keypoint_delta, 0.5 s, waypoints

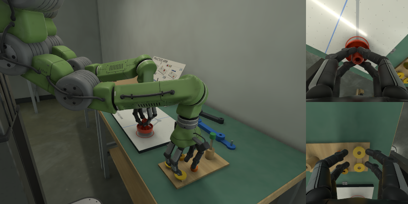R 106 403 453, 0 100 0, -88 0 -48, 41, tips 18 -28 147, 18 28 147, -18 28 147, -18 -28 147. L -30 386 707, 0 100 1, 85 1 -52, 0, tips 20 7 144, 18 -8 144, -18 -7 144, -18 9 145. Base. Camera 461, 1 38 93, 100 -2 0

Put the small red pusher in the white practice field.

R500500500503499503496500499i500500500m500500500r500500500 L501501500501499500501500500t499494497i500511495m500510495r500488495 B500500500
